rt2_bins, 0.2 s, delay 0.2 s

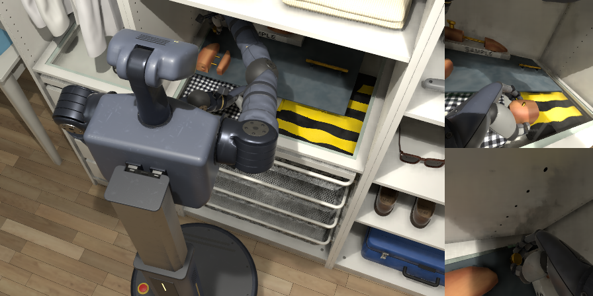R 714 58 1005, 1 0 -100, 78 62 1, 19, tips 15 30 124, 24 65 125, 6 64 125, -10 41 57, -21 41 52. L 427 -169 979, -10 -82 -56, -99 12 0, 46, tips 15 -16 124, 24 -77 125, 7 -78 125, -10 -40 60, -21 -40 54. Base. Camera -547 -356 2424, 48 16 -86, 26 -97 -4

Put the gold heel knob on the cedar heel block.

0 115 117 149 129 128 127 244 128 128 128 128 128 128 128 128 128 128 129 128 128 129 127 128 128 128 128 128 128 172 128 128 128 128 128 128 128 128 128 128 127 127 128 127 127 128 128 128
